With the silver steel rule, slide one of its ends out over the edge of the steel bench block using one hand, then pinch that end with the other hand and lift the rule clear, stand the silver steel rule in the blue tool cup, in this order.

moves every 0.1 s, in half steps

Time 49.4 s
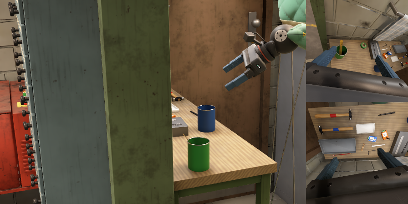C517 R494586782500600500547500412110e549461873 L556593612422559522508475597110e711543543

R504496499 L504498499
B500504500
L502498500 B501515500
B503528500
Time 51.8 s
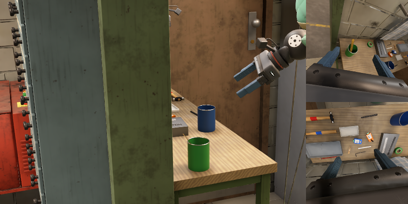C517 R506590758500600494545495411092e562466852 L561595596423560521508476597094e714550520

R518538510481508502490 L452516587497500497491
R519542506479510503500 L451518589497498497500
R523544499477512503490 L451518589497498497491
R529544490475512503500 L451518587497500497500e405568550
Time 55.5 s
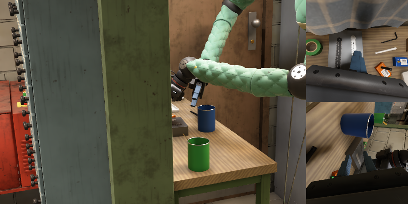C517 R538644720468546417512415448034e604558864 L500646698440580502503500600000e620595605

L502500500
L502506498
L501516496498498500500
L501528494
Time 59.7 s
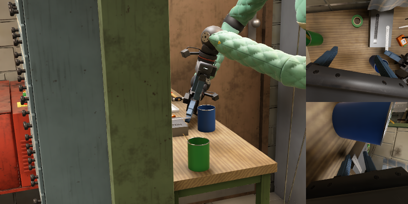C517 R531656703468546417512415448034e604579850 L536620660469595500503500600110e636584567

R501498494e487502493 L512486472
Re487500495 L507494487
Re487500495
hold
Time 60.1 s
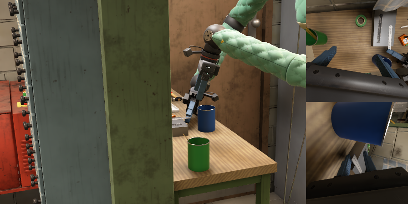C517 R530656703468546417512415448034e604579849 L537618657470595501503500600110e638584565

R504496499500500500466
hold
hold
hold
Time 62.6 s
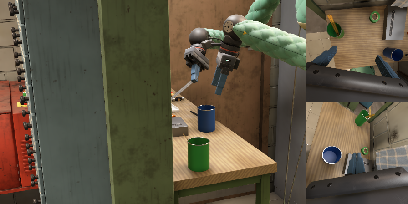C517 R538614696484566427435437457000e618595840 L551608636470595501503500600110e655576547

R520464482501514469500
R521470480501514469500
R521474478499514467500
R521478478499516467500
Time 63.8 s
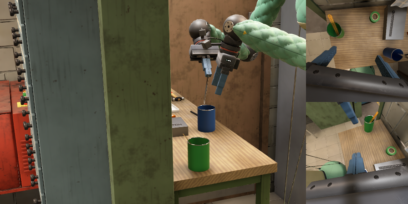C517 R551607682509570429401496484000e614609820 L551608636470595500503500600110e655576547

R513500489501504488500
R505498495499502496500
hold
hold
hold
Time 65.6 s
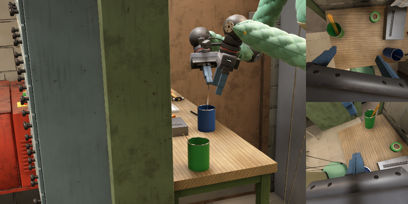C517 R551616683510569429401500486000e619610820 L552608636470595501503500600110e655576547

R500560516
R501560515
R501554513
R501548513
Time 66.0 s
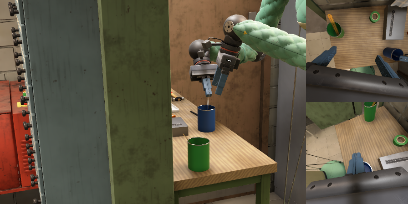C517 R551629687510569428401500486000e625610822 L552608636470595500503500600110e655576547

R502532509
R503524507
R501512504
R502506502
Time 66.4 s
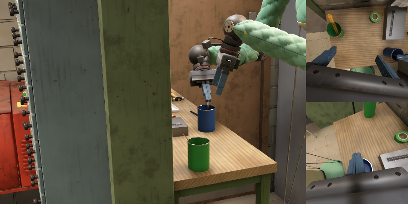C517 R551634688510569429401500486000e627610823 L552608636470595500503500600110e655576547

hold
hold
hold
R502496498500500500514
R502498498500500500509
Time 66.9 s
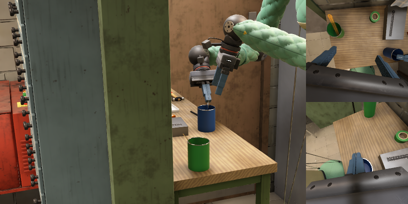C517 R551634688510569429401500486000e627610823 L552608636470595500503500600110e655576547

hold
hold
R504496501500500500520
R504494501
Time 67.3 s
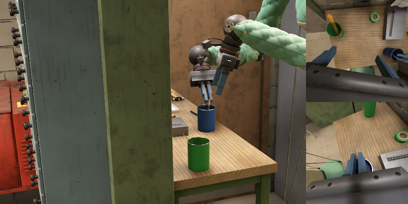C517 R551634688510569429401500486008e627610823 L552608636470595500503500600110e655576547

R501490504502500500537
R499482512
R499470520500500500516
R500458529
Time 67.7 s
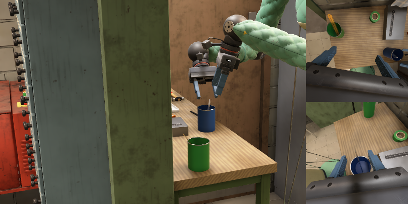C517 R550630691510570429401500486060e626608825 L551608636470595501503500600110e655576547

R498444534500500500517
R497430540
R499422541500500500516
R497416540
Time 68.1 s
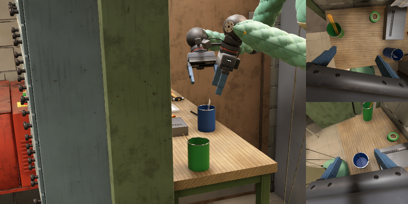C517 R549615700510570429401500486093e624602833 L552608636470595500503500600110e655576547

R496416534500498500513
R498416528
R499426522500500500504
R501446515
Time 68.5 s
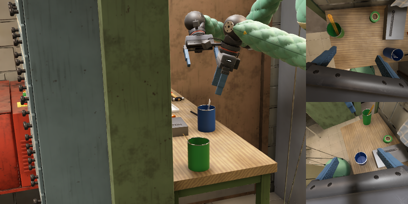C517 R548600706510570429401500486110e619596839 L551608636470595500503500600110e655576547

R503468507 L504498499
R503484503
hold
hold
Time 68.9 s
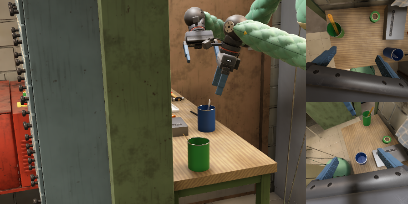C517 R548597707510570429401500486110e618595840 L552608636470595501503500600110e655576547

hold
R502498498
hold
hold
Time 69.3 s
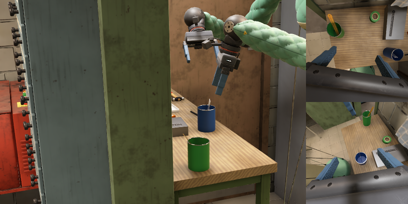C517 R548597707510570429401500486110e618595840 L552608636470595500503500600110e655576547

hold
hold
hold
hold
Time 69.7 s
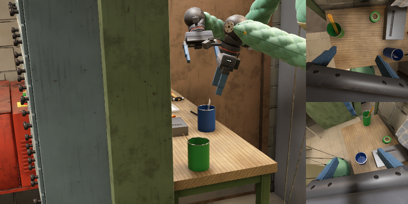C517 R548597707510570429401500486110e618595840 L552608636470595500503500600110e655576547

done
